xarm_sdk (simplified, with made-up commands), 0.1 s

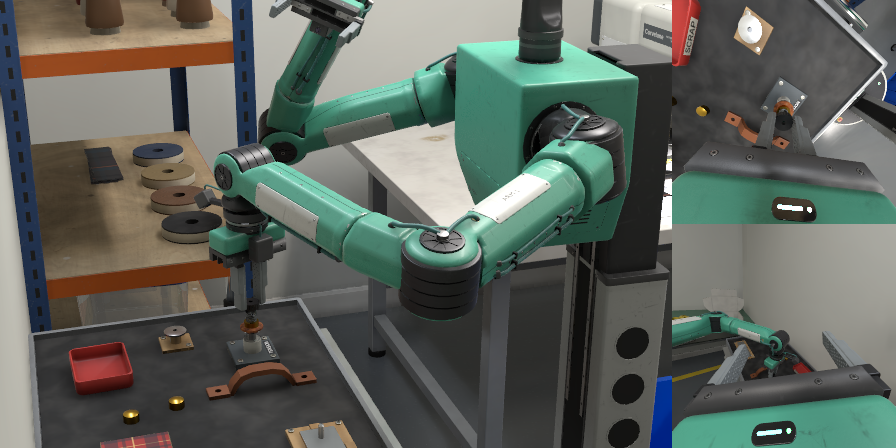R 449 -32 476, 53 84 -11, 81 -46 36, 110. L 593 186 101, 0 -1 -100, -89 -45 0, 25. Camera 791 1690 817, -20 -91 -37, -98 22 -1
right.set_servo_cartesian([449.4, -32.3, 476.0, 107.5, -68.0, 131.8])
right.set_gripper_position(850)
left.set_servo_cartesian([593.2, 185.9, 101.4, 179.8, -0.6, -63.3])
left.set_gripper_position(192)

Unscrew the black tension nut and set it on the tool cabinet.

right.set_servo_cartesian([448.5, -31.1, 476.3, 107.3, -68.0, 132.0])
left.set_servo_cartesian([590.6, 187.5, 101.3, 179.8, -0.1, -34.8])
left.set_gripper_position(102)
